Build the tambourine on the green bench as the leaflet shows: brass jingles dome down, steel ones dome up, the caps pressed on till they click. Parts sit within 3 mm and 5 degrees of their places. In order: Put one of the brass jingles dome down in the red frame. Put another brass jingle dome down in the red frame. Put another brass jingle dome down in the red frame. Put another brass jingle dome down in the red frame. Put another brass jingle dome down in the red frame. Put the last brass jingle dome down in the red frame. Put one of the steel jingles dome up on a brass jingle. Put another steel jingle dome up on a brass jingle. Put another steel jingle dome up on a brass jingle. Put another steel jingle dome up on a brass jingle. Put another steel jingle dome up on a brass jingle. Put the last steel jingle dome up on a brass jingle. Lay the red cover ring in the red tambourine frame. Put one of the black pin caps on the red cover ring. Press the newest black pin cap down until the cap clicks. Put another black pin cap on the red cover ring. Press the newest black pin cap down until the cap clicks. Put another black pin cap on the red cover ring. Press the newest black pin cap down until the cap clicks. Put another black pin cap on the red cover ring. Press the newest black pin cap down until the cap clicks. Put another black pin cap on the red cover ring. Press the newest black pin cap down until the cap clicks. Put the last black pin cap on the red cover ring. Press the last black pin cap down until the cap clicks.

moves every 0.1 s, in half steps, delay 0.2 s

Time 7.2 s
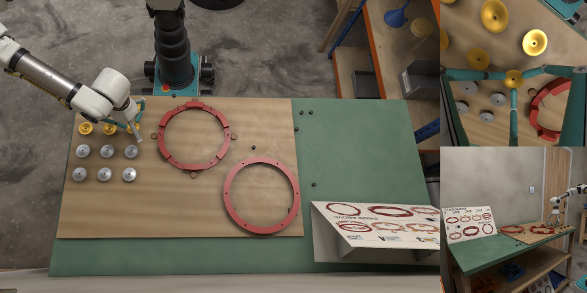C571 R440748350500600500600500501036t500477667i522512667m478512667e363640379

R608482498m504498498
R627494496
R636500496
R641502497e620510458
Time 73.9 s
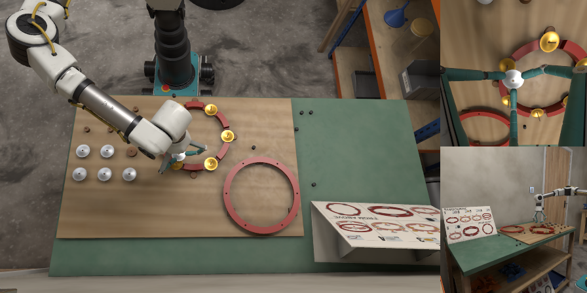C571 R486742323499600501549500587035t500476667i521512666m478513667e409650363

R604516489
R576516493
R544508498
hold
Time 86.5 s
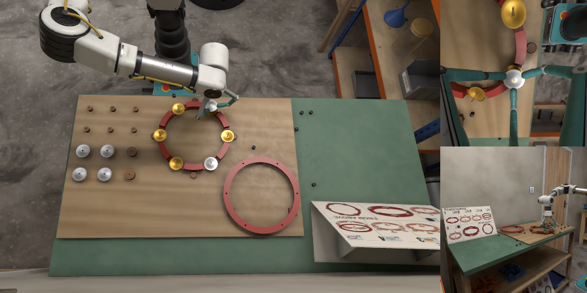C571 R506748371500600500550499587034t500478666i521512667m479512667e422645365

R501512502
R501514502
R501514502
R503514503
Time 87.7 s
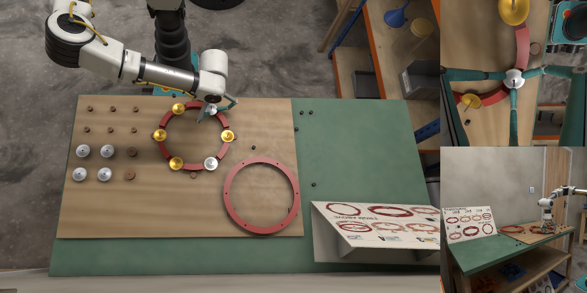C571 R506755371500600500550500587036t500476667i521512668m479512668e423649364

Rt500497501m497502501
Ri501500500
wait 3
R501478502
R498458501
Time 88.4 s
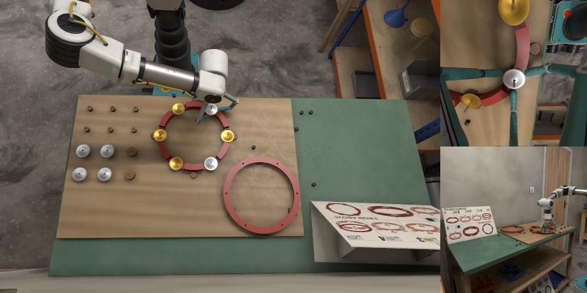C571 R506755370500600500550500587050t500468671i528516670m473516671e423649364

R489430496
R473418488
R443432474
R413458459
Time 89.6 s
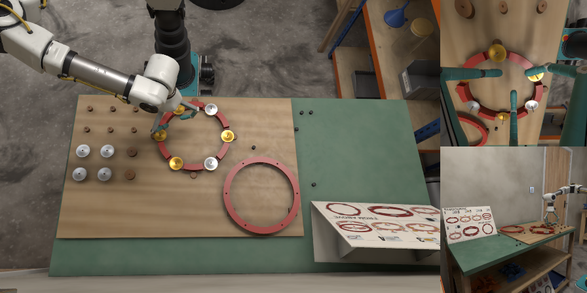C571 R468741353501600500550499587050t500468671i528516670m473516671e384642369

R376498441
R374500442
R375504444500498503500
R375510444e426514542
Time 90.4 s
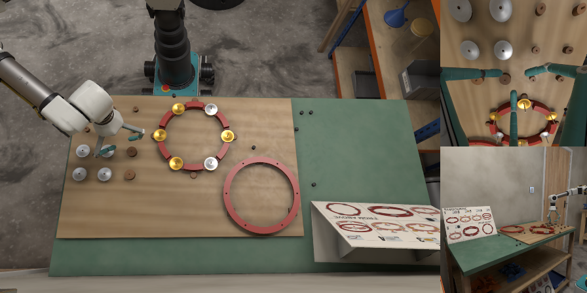C571 R428744334500600501549499587050t500468671i528516670m473516671e357647382

R465522485
hold
hold
hold
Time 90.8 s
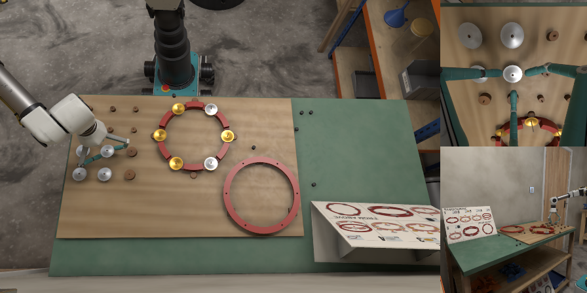C571 R419749330500600500549500587050t500468671i528516670m473516671e353650384

R501498502
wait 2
R501510502
R503522500
R501530502
R501530502
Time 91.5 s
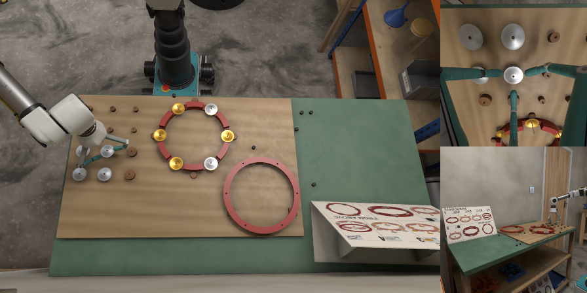C571 R419750330500600500550500587050t500468671i528516670m473516671e353651384

R501520502
hold
hold
Rt500503497i497499497m502498497
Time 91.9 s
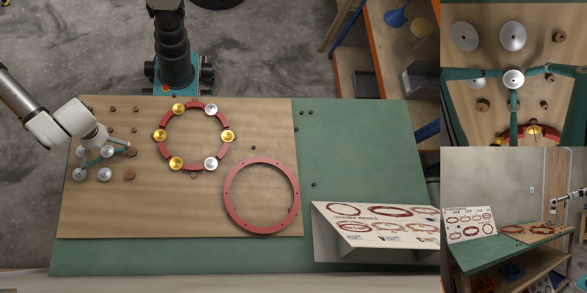C571 R419755330500600500550500587050t500468671i528516670m473516671e354653383

Rt500505497i495498497m504497497
Ri496498498m504498498
Rt500504500i496497500m504498500
Rt500505500i496497500m505498500
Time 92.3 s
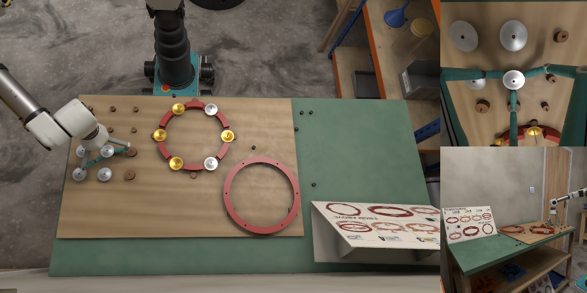C571 R419755330500600500550500587043t500472668i524514667m475514668e354653383

Rt500501500i499500500m501500500
Rt500503498i497498498m504498498
Rt500503497i495497497m505497497
hold
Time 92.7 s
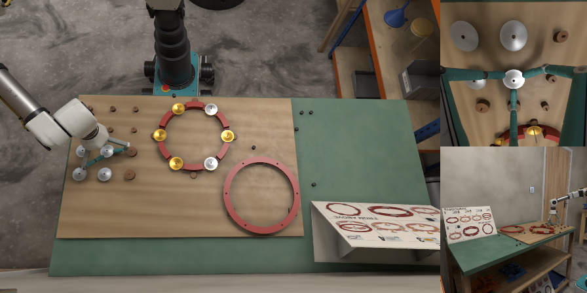C571 R419755330500600500550500587039t500475668i523513668m477513668e354653383

hold
R501482502
R501462502
R507438502i496499499
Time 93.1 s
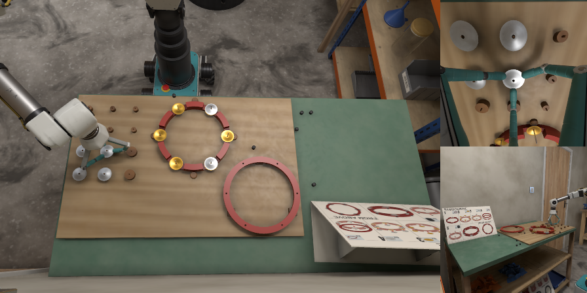C571 R419755330500600500550500587036t500477666i522512667m478512667e354653383

R516424507
R542434517e515466496
R571452528
R600474538
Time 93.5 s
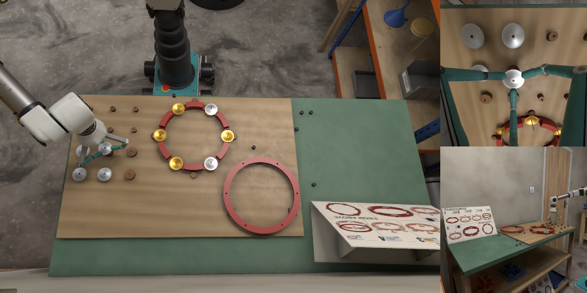C571 R421745330500600500550500587035t500477666i522511667m478512667e354648384

R616488543
R626496548
R627504550
R626510548e586494457
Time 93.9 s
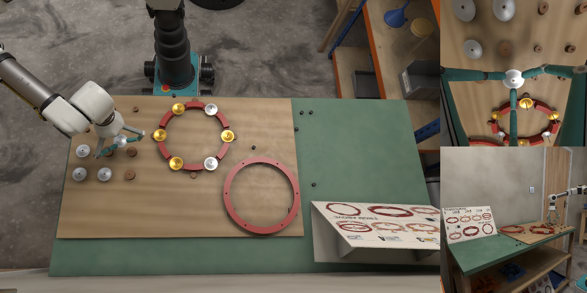C571 R438742336500600500550500587035t500477666i522511667m478512667e363645378

R619516546e586500460
R598518536
R574516528
R542510517
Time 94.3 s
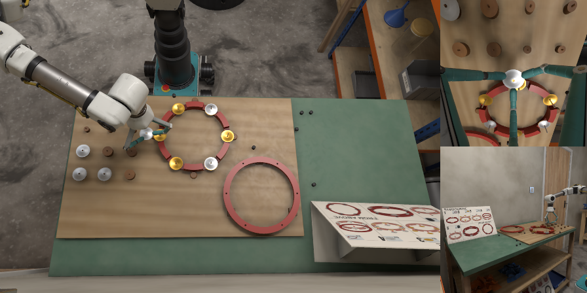C571 R455744342499600500550500587035t500477666i522511667m478512667e374644373

hold
hold
hold
hold
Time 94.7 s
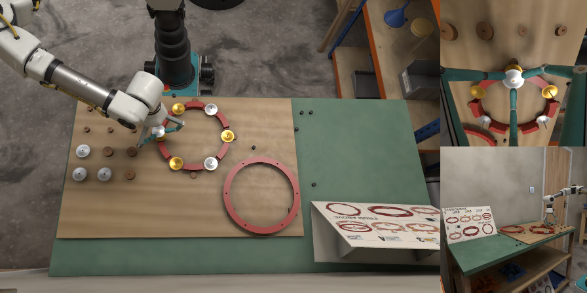C571 R462746345500600500550500587035t500477666i522511667m478512667e381645369

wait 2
R503500503
R504504502
R504510502
R504512502
R501514502
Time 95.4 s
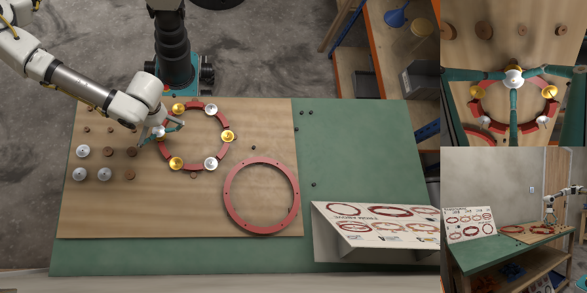C571 R462747345500600500549500587035t500477666i522511667m478512667e381646369

R501514502
R501514502
R501512502
R501512502
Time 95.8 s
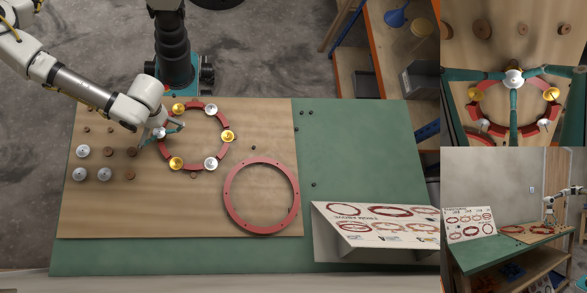C571 R462749345500600500549500587035t500477666i522511667m478512667e382647369

R501512502t500501500
R503514503
R503514503
R503514503
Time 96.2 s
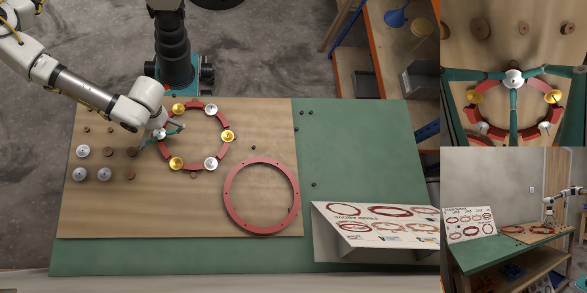C571 R462752345500600500550500587035t500477666i522511667m478512667e382648368

R501512502
R501510502i498500499m502499499
Rt500499500i499500500m501500500
Ri501500500m499500500
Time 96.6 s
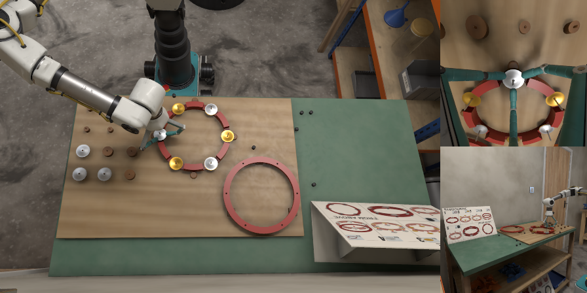C571 R462754345500600500550500587035t500477666i522512667m478512667e382650368

Rt500498500i502501500m498501500
Rt500497500i503502500m497502500
Rt500497500i503502500m497502500
Rt500495504i504503503m497502503
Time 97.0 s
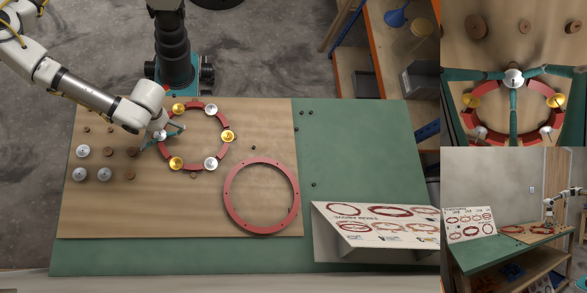C571 R462754345500600500550500587040t500475666i523512667m476513667e382650368

Rm497502503
Rt500497503
hold
hold
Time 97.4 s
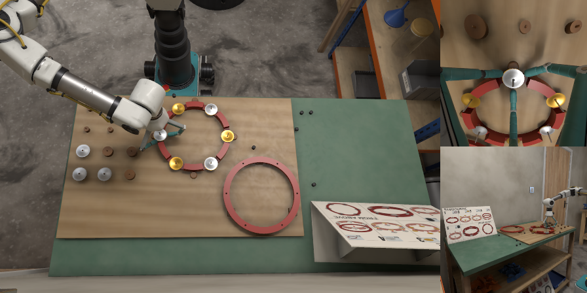C571 R462754345500600500550500587049t500469670i527515670m473515670e382650368

hold
R501478502
R500456500
R493432495
R484422487498502501500
R478436482500512500500
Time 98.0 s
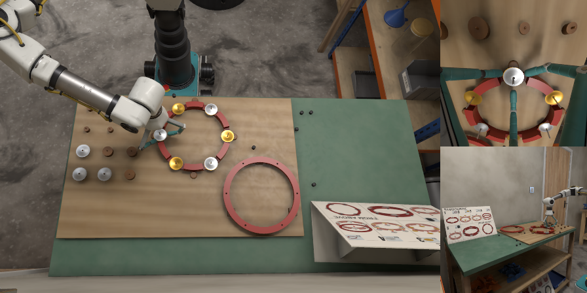C571 R462749345500600500550500587049t500469670i527515670m473515670e381647369

R474458477500522500500
R467480475500534500500
R463490470500540500500
R456496464500544500500e476494512
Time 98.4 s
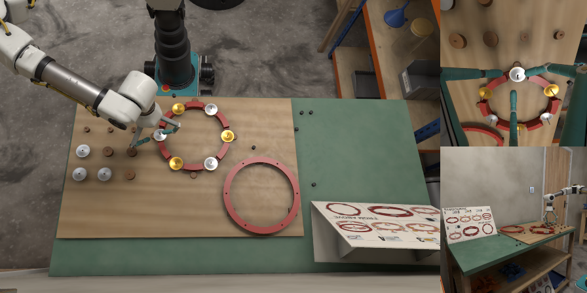C571 R458741341500600500558500582049t500469670i527515670m473515670e377644371

R448498457500546500500e472500513
R444498453500548500500
R442498454500548500500
R442498454498548501500
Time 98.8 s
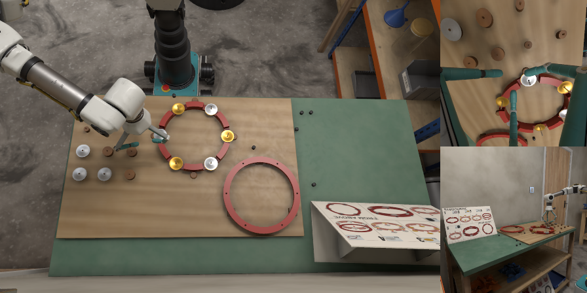C571 R450741335500600500576500565049t500469670i527515670m473515670e373643373

R442498454498548501500
R447498456498546501500
R450496460500546500500
R458498467500546500500
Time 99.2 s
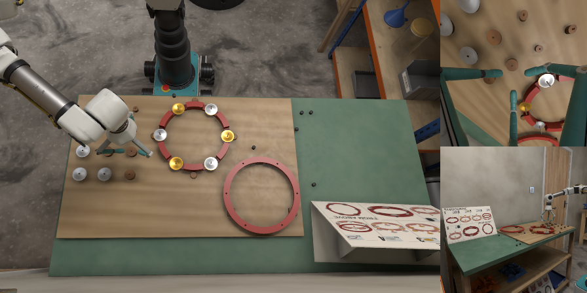C571 R440741327500600500591500542049t500469670i527515670m473515670e369644375

R463500470500544500500
R463504470500536500500
R460510466498526501500
R442524454
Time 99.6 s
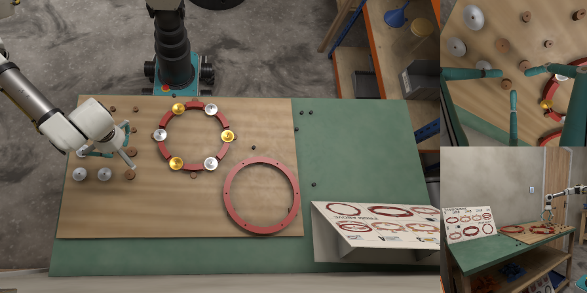C571 R434741322500600500598500521049t500469670i527515670m473515670e367644376

R431536443498508501500
R433540446
R448536457
R470522475
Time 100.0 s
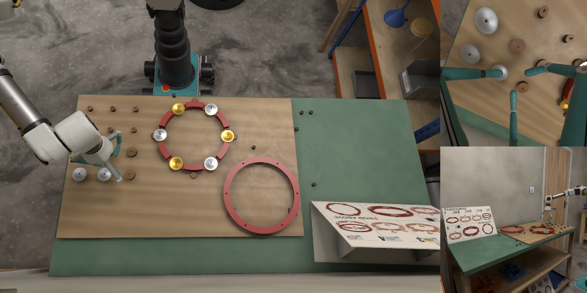C571 R423746313500600500599500512049t500469670i527515670m473515670e365649376

R487510490
hold
hold
hold
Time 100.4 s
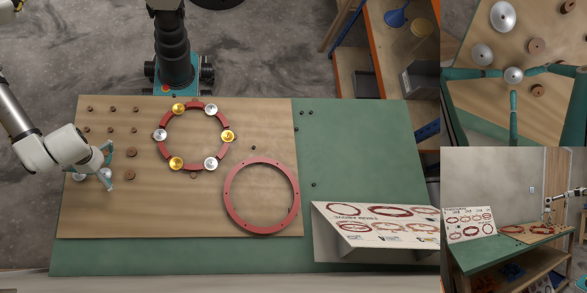C571 R419750310500600500599500512049t500469670i527515670m473515670e364651376

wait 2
R503510500
R503522500
R503530500e508514494
R501530502
R501520502
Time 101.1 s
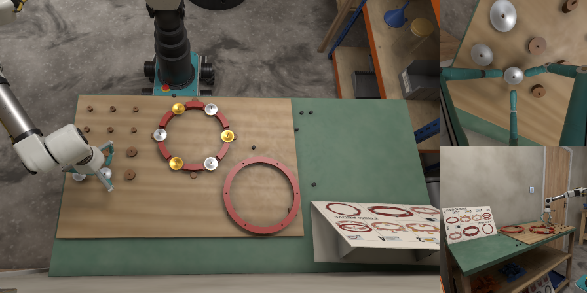C571 R419752310500600499599500512049t500469670i527515670m473515670e365653376

hold
hold
Rt500502498i497499498m503499498
Rt500505498i496498498m505498498
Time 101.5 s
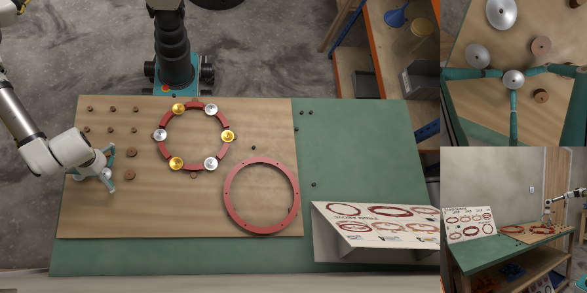C571 R419755310500600499599500512049t500469670i527515670m473515670e365653375

Rt500504498i496498498m504498498
Rt500504499i497498499m503498499
Rt500501499i499500499m505497499
Ri499499499m501499499
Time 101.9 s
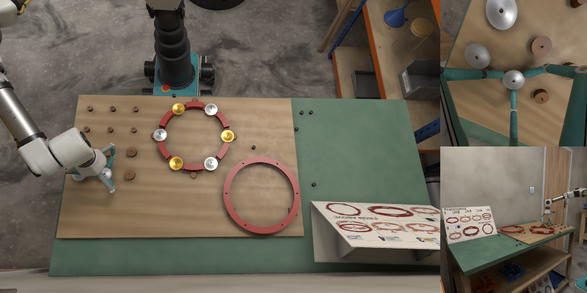C571 R419755309500600499599500512041t500474668i524514668m477513668e365653375

Rt500503498i496498498m503498498
Rt500504498i495497498m503498498
hold
Rt500503500m503498499
Rt500502500i496498499
Rm504498498
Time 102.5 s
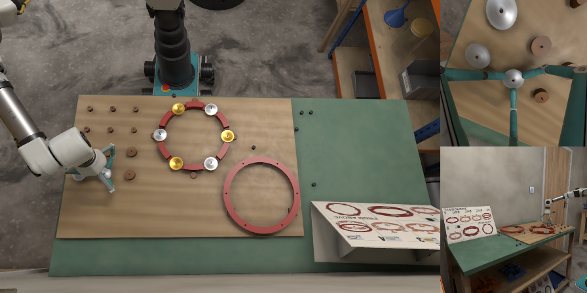C571 R419755309500600499599500512036t500476666i522513667m479512666e365653375

Rt500503499i495497498m505498498
hold
Ri496497498
R503490503t500504499i495496498m506497498
R503472503
R505448503
R511426504
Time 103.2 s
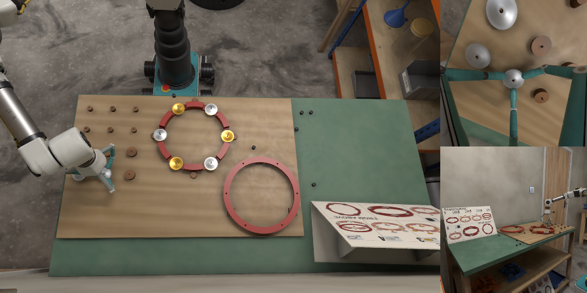C571 R419755310500600499599500512034t500477666i521512666m479512667e365653375

R532426508
R560442514503504500500
R592464519503506500500
R616482523501508502500
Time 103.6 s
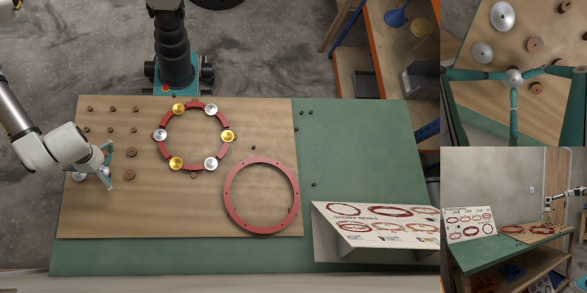C571 R422745310500600499599500512034t500477666i521512666m480512667e366648376

R631492526500510500500
R638496528500510500500
R638498528500510500500e590494469
R639500527502510499500
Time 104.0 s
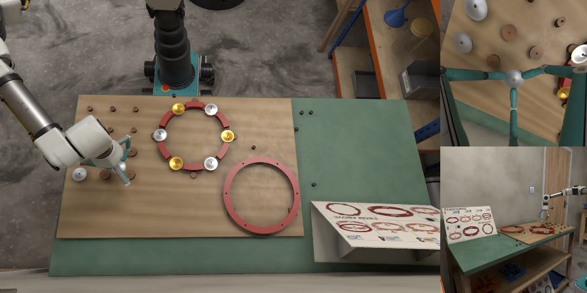C571 R439742313499600500600501507034t500477666i521512666m480512667e377646371

R637504526500510500500
R633514529
R618518526499504498500
R593518520
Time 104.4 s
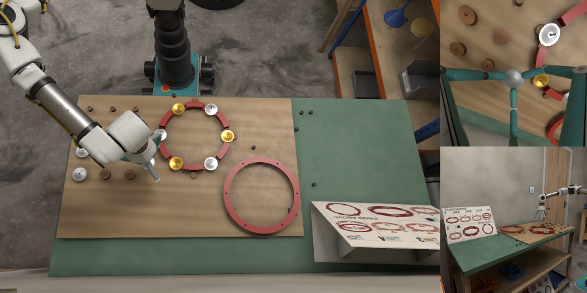C571 R462742317499600501600501501034t500477666i521512666m480512667e394646366

R561512512
R532506508t500505498i494498499m505496498
R515502506
hold
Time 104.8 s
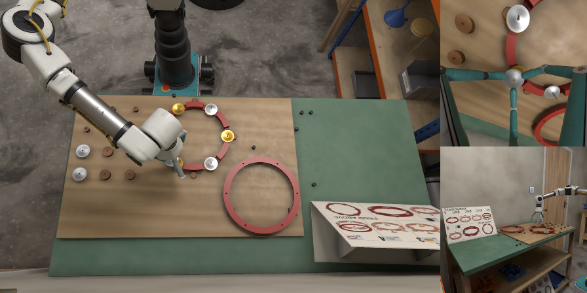C571 R476745320500600500600500500034t500477666i521512666m480512667e403648364

hold
R501498502
hold
hold
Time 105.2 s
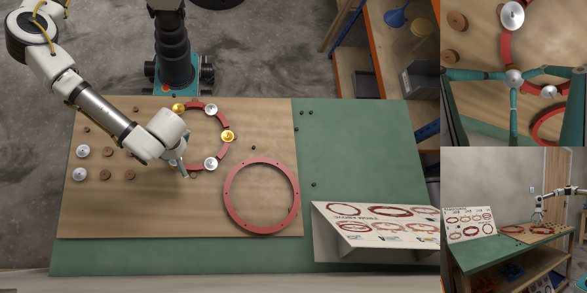C571 R477745320500600500600500500034t500477666i520513667m479511667e403648364

R501500502
R502504499
R503508497
R503510497
R503510500
R501510502
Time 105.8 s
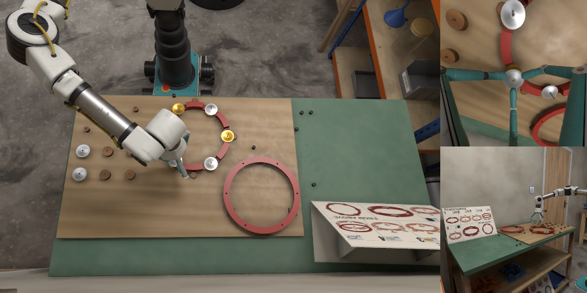C571 R477747320500600500600500500034t500477666i520513667m479511667e403649364

R503512503
R503512503
R503512503i495496498m506497497
R501512502
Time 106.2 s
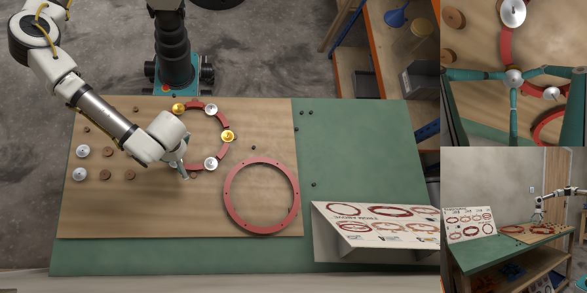C571 R477749319500600500600500500034t500477666i520513667m479511667e404650364

R501512502
R501512502
R503510503t500503499i497498499m504498499
R503510503
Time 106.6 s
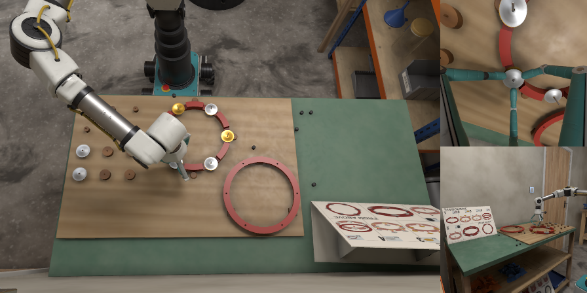C571 R477751319500600500600500500034t500477666i520512667m479512667e404651363

R503510503i497498498m504497498
R501512502
Rt500501499i499499499m502499499
Rt500501500i500500501m500500501
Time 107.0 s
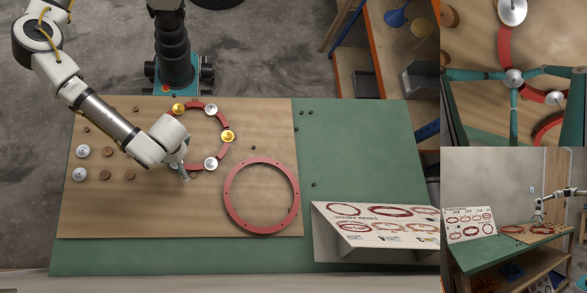C571 R477753320500600500600500500034t500477667i520512667m479512667e404653363

Rt500499500i501501500m499501500
Rt500498500i502501500m498501500
Rt500497500i503501500m497502500
Rt500497500i503502500m497502500
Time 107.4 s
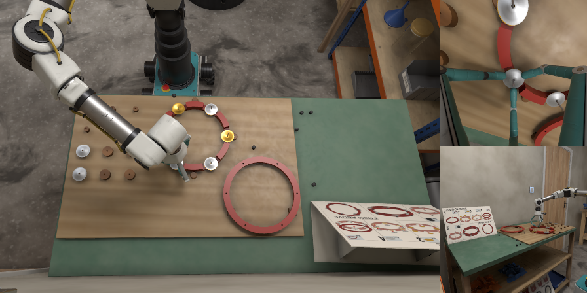C571 R477754319500600500600500500036t500476667i521513668m479512668e404653363

Rt500494503i506503503m495503503
hold
Ri503501502
Rt500499501
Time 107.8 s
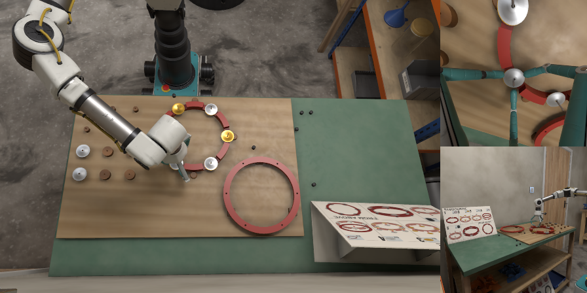C571 R477754320500600500600500500047t500471668i526515669m474515669e404653363

Ri499500500
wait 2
R501478502
R498456504
R484430505
R461420508
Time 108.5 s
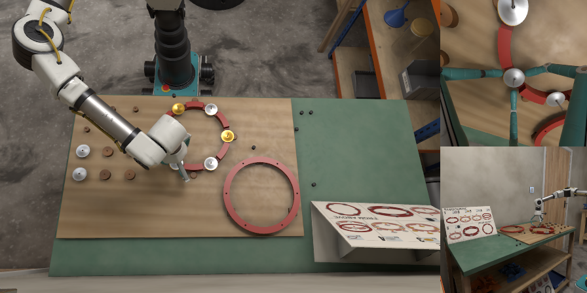C571 R477752320500600500600500500050t500469670i527516670m473516670e404652363

R423434510
R390460514
R367484517
R359494519e381490537
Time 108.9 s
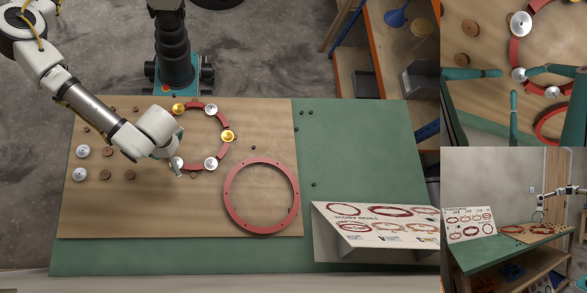C571 R467741321500600500600500500050t500469670i527516670m473516670e393645366

R357498520501498502500e384488544
R357496520e389492548
R355498521
R354498519
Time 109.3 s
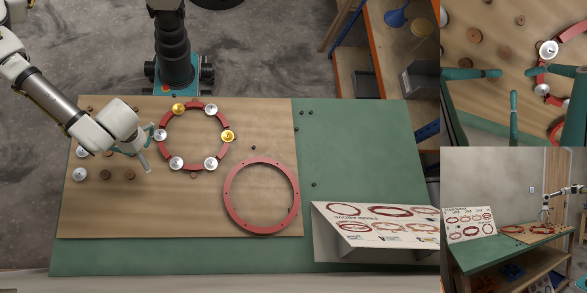C571 R444741324500600500600500501050t500469670i527516670m473516670e373642373

R354502519
R357506520
R364522519
R372536516
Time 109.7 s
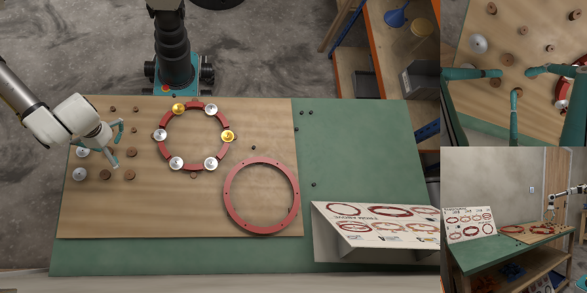C571 R420741327500600500600500501050t500469670i527516670m473516670e356644384

R396544514e442524546
R423540510e463522530
R458524508
hold
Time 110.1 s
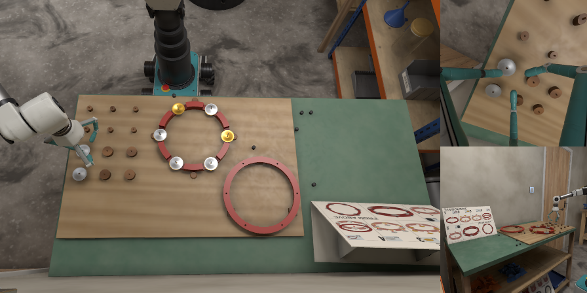C571 R401748329500600500600500501050t500469670i527516670m473516670e345647392

hold
R501498502
hold
hold
hold
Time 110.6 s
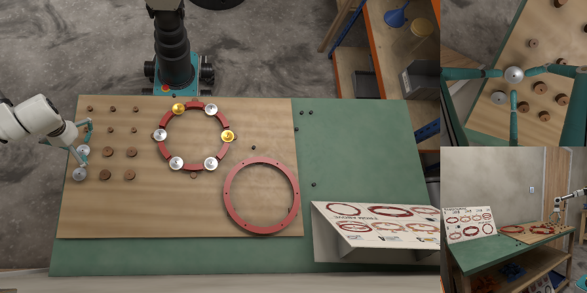C571 R399749329500600500600500501050t500469670i527516670m473516670e344648393

R501510502
R503522503
R503532503
R503532503
R501522502
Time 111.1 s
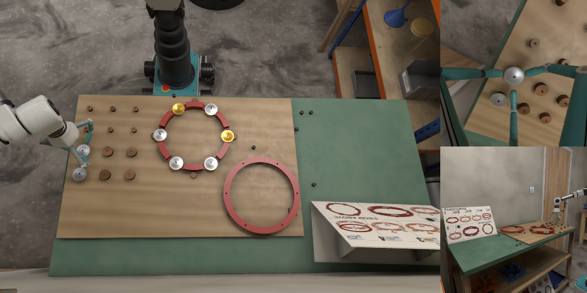C571 R399752329500600500600500501050t500469670i527516670m473516670e344649393

hold
hold
Rt500503497i498499497m502499497
Rt500505497i496497497m504498497
